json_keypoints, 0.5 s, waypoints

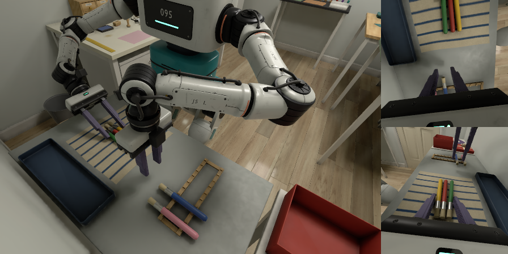R 428 -15 19, 1 84 -54, 100 -1 0, 58. L 477 213 69, 0 -1 -100, -100 0 0, 40. Base. Camera 671 448 523, -60 -37 -71, -57 82 6
{"right": {"points": [426.8, -115.7, 83.8, 389.6, -14.4, 18.5, 467.2, -15.5, 18.7]}, "left": {"points": [477.1, 213.9, 189.0, 447.7, 213.1, 68.9, 507.3, 213.1, 69.1]}, "base": [0.0, 0.0, 0.000]}

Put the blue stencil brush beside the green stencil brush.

{"right": {"points": [428.2, -115.3, 84.5, 395.6, -14.4, 18.9, 463.3, -15.4, 18.7]}, "left": {"points": [487.9, 340.0, 175.8, 458.3, 339.7, 55.8, 517.9, 339.8, 55.9]}, "base": [-0.2, 0.0, 0.000]}
